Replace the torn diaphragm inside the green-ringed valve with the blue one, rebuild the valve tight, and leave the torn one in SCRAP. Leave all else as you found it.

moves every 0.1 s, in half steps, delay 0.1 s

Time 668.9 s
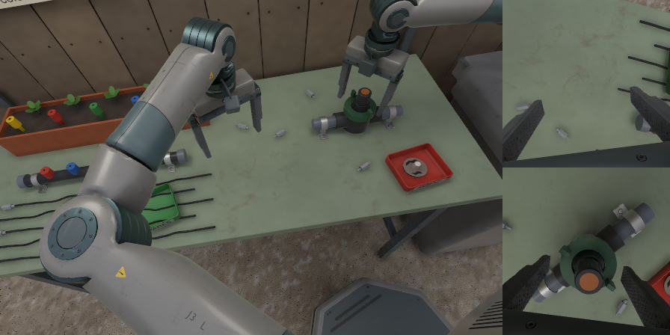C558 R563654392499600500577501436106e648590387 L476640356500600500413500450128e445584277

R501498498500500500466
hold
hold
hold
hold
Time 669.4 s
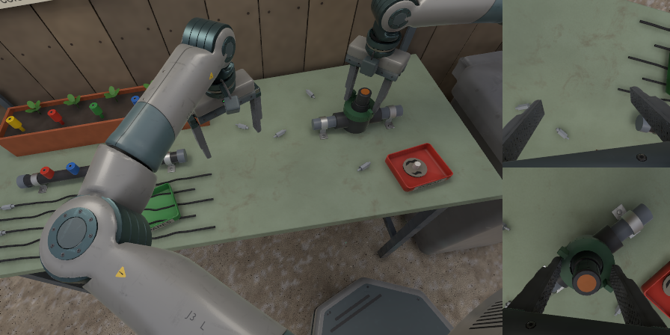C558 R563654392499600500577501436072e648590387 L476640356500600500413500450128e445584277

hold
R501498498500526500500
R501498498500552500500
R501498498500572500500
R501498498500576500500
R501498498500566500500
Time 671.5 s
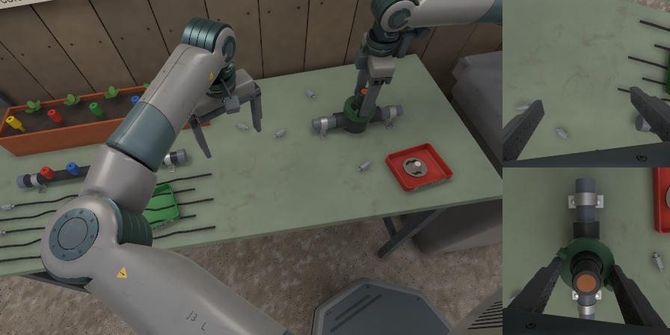C558 R563654392500600500497500400072e648591387 L476640356500600500413500450128e445585278

R501490498500500500540
R501480498500500500540
R501460498500500500540
R501442498500500500517
R500418496
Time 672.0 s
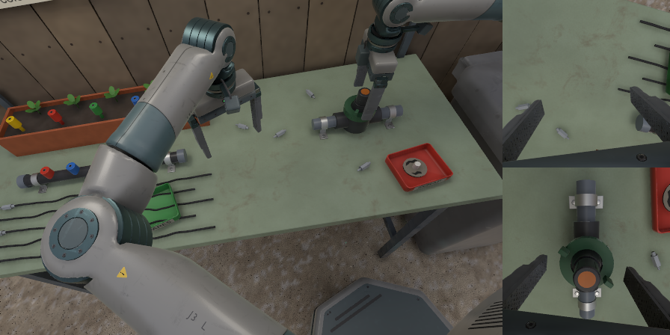C558 R563649392500600500497500400128e648589387 L476640356500600500413500450128e445585278

R503400495e489446499
R511396487
R526406479
R549428457
R571450439
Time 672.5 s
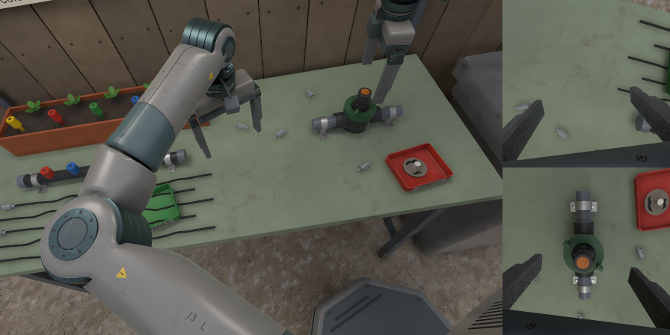C558 R566630389500600500497500400128e650578386 L476640356500600500413500450128e445585278

R586472426
R589486425
R581496432
R567500443e558500486
R547500456e541496489
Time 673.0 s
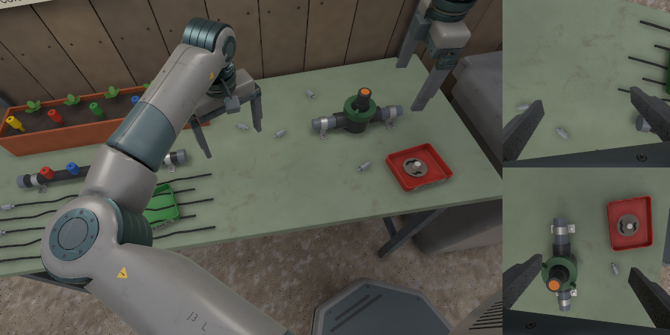C558 R583626375499600501497501400128e666577383 L476640356500600500413500450128e445585278

R532498471
R518498482
hold
hold
hold
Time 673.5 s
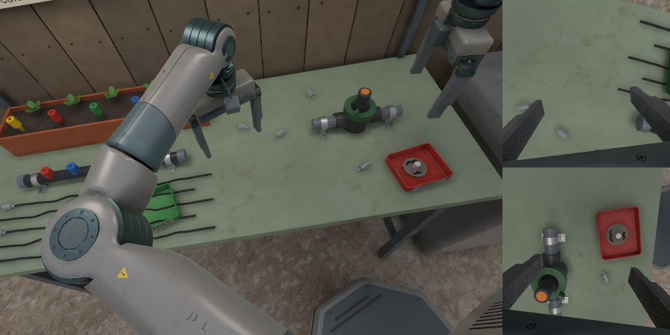C558 R588626372500600500497500400128e670577382 L476640356500600500413500450128e445585278

hold
hold
hold
hold
hold
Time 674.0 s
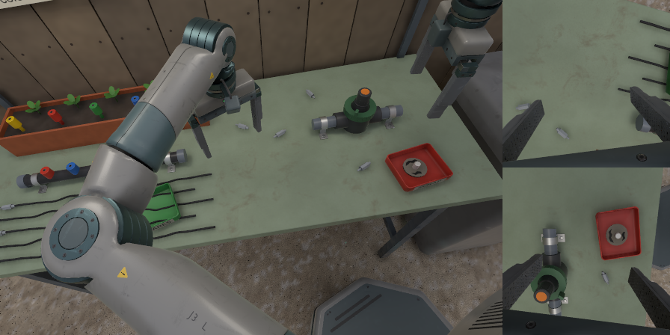C558 R588626372500600500497500400128e670577382 L476640356500600500413500450128e445585278

hold
hold
hold
hold
hold
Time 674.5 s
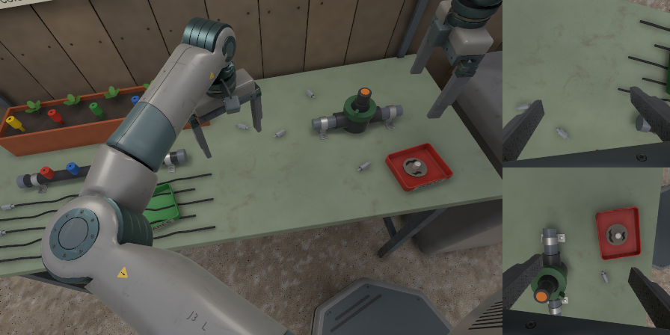C558 R588626372500600500497500400128e670577382 L476640356500600500413500450128e445585278

done
